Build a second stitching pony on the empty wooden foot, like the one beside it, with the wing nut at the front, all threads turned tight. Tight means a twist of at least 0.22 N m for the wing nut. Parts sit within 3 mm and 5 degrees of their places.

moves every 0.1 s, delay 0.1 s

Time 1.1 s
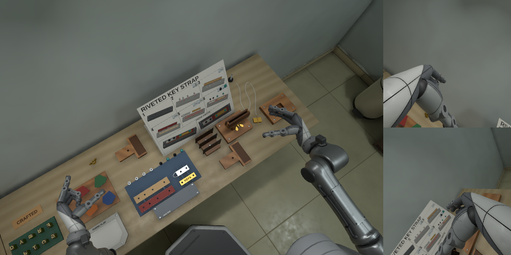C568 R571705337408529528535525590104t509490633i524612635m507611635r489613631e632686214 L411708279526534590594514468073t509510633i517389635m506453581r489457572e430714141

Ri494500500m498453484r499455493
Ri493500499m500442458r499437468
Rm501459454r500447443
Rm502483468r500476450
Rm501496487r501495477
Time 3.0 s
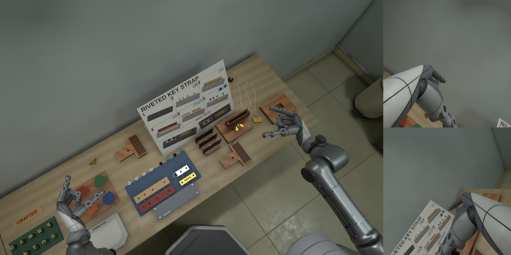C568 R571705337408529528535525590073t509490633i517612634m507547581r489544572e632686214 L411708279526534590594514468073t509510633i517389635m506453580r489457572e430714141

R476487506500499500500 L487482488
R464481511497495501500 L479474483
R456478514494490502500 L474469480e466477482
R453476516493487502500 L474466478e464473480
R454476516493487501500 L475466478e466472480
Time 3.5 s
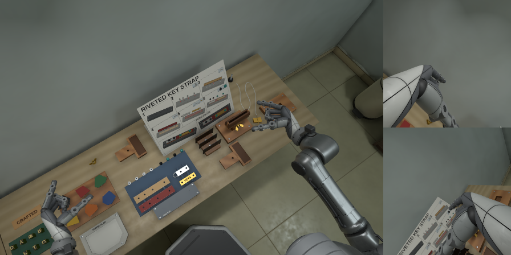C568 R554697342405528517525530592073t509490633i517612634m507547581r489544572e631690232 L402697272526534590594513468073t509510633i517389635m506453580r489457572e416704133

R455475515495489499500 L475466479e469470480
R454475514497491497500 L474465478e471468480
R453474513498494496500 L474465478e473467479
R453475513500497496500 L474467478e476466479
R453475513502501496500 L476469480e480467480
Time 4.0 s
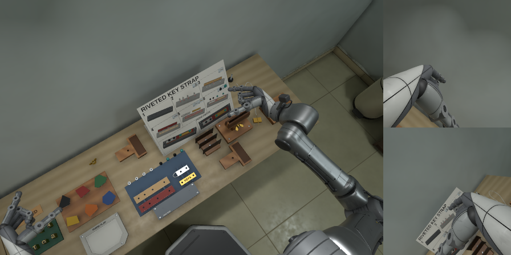C568 R527684350405533499512536592073t509490633i517612634m507547581r489544572e625688261 L387677260526534590594513468073t509510633i517389635m506453580r489457572e400687122

R453475512504505497500 L479472481e484469482
R454476511506508499500 L484478485e488475486
R454476510506511500500 L489484489
R457478509506512502500 L494491494
R461480508506512504500 L498496497
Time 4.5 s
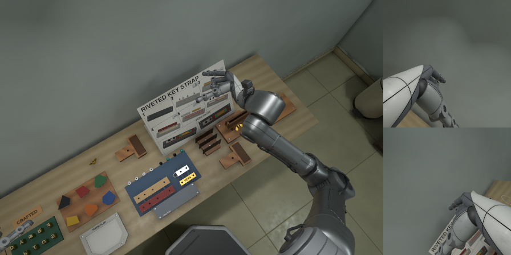C568 R504673357407535514525529593074t509490633i517612634m507547580r489544572e599699280 L379667254526534590594513468073t509510633i517389635m506453580r489457572e395675115

R470486506505509504500
R480489504504507503500
R491493501 L502499499
hold
hold
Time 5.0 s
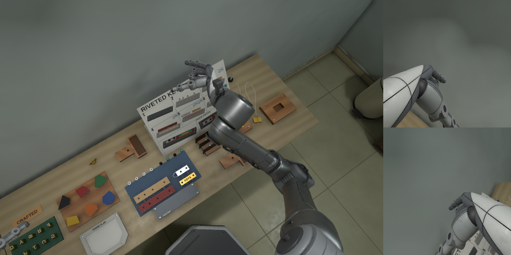C568 R492667360408529528535524591074t509490633i517612634m507547580r489544572e584704283 L379667253526534590594513468073t509510633i517389635m506453580r489457572e395675115

R501500500
hold
hold
hold
B500498500
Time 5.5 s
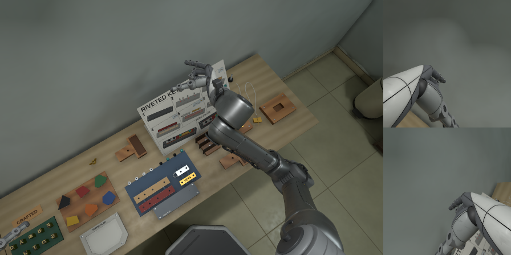C568 R492667360408529528535524591074t509490633i517612634m507547580r489544572e584704283 L379667254526534590594513468073t509510633i517389635m506453580r489457572e395675115

B499494499
B497487498
B495479496
B493471495
B491464494
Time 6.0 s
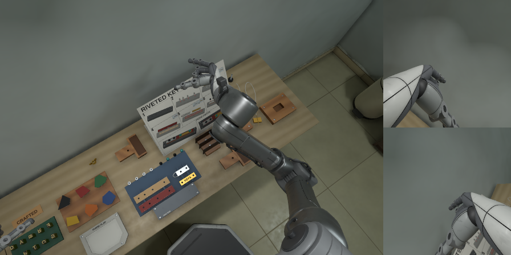C568 R501667365409529529536524590074t509490633i517612634m507547580r489544572e592704286 L386667259527534590593513467073t509510633i517389635m506453580r489457572e402675120

B490458494
B489453493
B488448492
B486443490
B485438490
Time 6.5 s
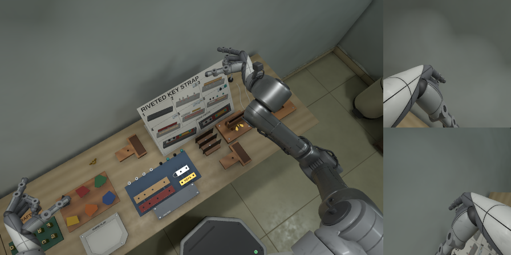C568 R526667377409529531538524589074t509490633i517612634m507547580r489544572e618704298 L409667274529534589593513465073t509510633i517389635m506453580r489457572e423675137

B484435489
B484432489
B483430489
B483428489
B483428488
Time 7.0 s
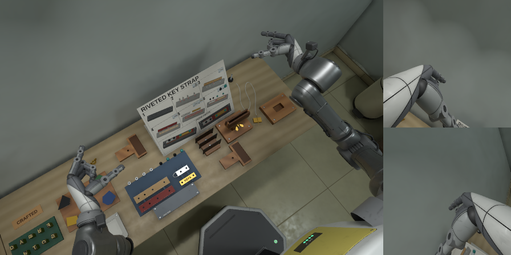C568 R566667395411529534541524588074t509490633i517612634m507547580r489544572e656704312 L445667296533534588591513461073t509510633i517389635m506453580r489457572e454675159

B483429488
B483430488
B484431489
B484433489
B485437490
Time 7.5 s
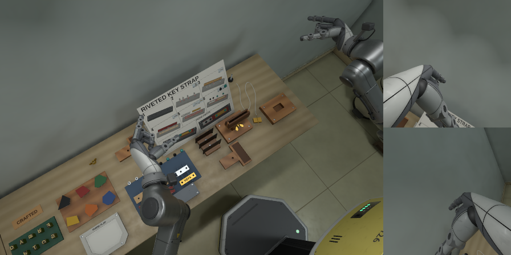C568 R613667413412529538545524586074t509490633i517612634m507547580r489544572e695704325 L488667321537534587589514457073t509510633i517389635m506453580r489457572e487675181

B486442491
B487446491
B488451492
B490457493
B491463494
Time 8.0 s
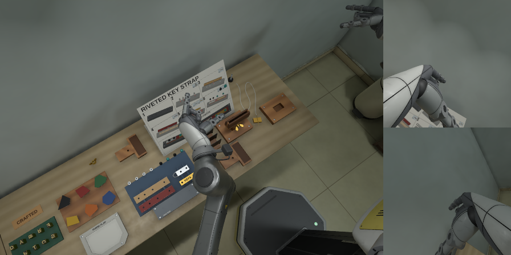C568 R646667424413529541548524584074t509490633i517612634m507547580r489544572e724704334 L517667336539534585588514454073t509510633i517389635m506453580r489457572e512675196

B493469495
B494476496
B496483497
B498491499
hold
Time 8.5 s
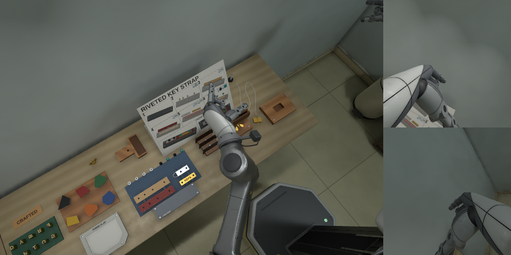C568 R660667429414529542549524584074t509490633i517612634m507547580r489544572e736704337 L530667342540534585587514453073t509510633i517389635m506453580r489457572e522675202

hold
hold
hold
hold
hold
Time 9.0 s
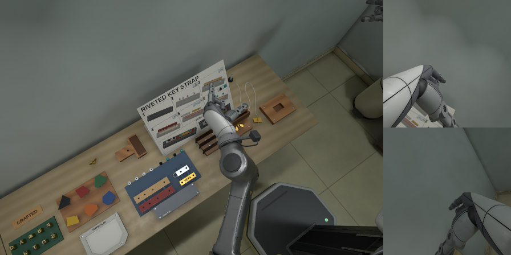C568 R658667428414529542549524584074t509490633i517612634m507547580r489544572e736704337 L529667342541534585587513453073t509510633i517389635m506453580r489457572e522675202

hold
hold
hold
hold
R501500499
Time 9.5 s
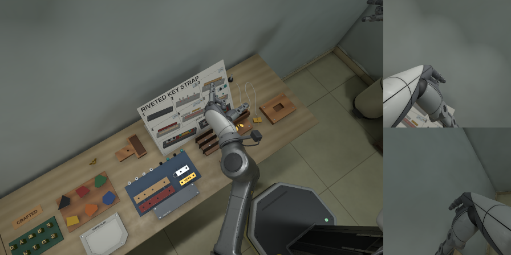C568 R658667428414529542549524584074t509490633i517612634m507547580r489544572e736704337 L529667342541534585587513453073t509510633i517389635m506453580r489457572e522675202

R501503499e499504501 L501502499e500504501
R501508499e499508501 L501508499e500509501
R501513499e499514502 L501513499e499514501
R501517499e499518502 L501517499e499518502
R501521499e499522501 L501521499e500522501
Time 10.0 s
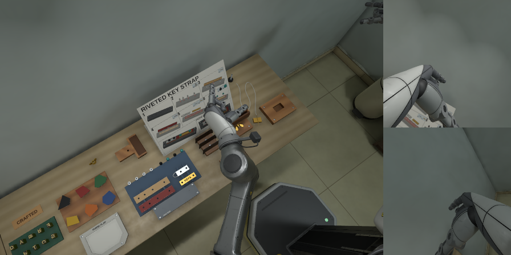C568 R659672428414529542549524584074t509490633i517612634m507547580r489544572e736710337 L529671342541534585587513453073t509510633i517389635m506453580r489457572e522681202

R501524499e498523498 L501525499e502525501
R501526499e498523497 L501526499e503526501
R501523499e499522499 L501522499e501523501
R501520499e499521501 L501520499e499521501
R500519499e499521502 L500520499e499521501
